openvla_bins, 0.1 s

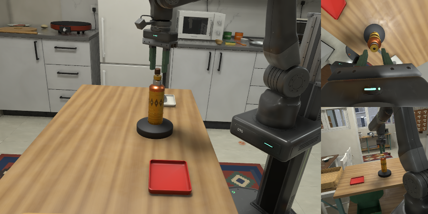R -7 -134 856, -5 92 40, -78 -29 56, 40. Camera 452, 6 -92 -39

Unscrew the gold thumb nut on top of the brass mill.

128 128 128 127 138 132 93
